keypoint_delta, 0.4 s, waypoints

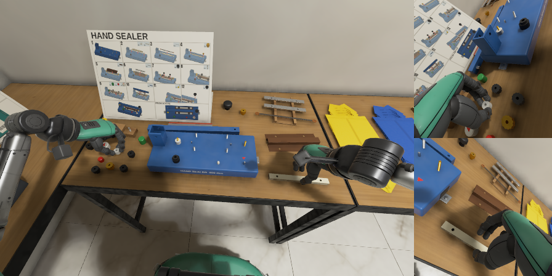R 264 460 227, -1 99 -12, 10 12 99, 27, tips 15 26 124, 24 68 125, 7 68 125, -10 40 66, -22 39 59. L -296 459 316, 0 100 0, -70 0 -72, 8, tips 16 -33 124, 24 -57 125, 6 -56 125, -10 -43 56, -22 -41 51. Base. Head 4 43. Camera 495, -1 79 62, 100 1 0

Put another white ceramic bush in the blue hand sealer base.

R500500500500500505500499496t500500500i500500500m500500500r500500500l500500500 L508457500506501506494501494t501486495i498508497m500508496r500500500l500500500 B500500500
